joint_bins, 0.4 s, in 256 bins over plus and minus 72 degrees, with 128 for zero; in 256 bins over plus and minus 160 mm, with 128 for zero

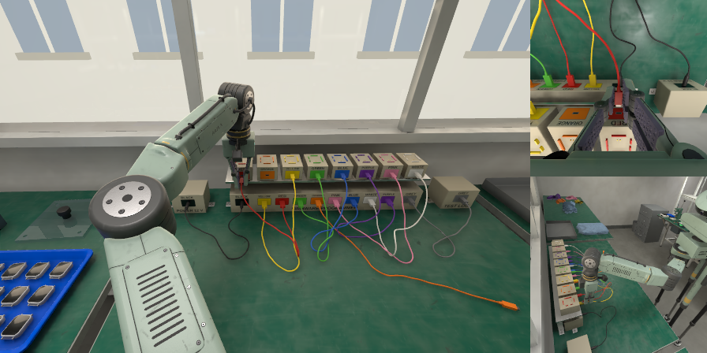R joints -55 104 84 63 -98 -99 -25, 821 242 161, 6 2 -100, -27 96 1, 12. Torso joints 596. Base. Camera 243 22 566, 82 21 -54, 25 -97 0

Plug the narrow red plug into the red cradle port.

131 128 128 121 129 128 131 0 128 128 128 128
